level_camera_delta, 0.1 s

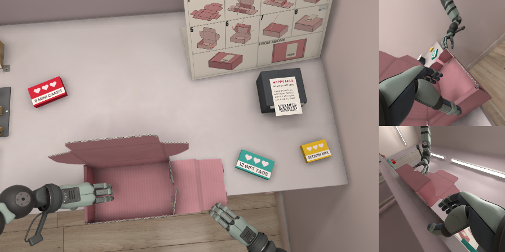R 87 981 2, -63 56 53, -43 -83 36, 44, tips 13 11 104, 18 67 105, 4 68 106, -10 68 102. L -240 887 41, 11 99 1, -97 11 -21, 77, tips 12 5 105, 18 -84 106, 3 -84 105, -11 -84 103. Base. Camera 1785, 1 97 26, 100 -1 0

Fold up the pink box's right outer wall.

R500500500500500500501t500500500m500500500r500500500 L519502512499483503502t500502500i500498500m500499500r500499500 B500500500
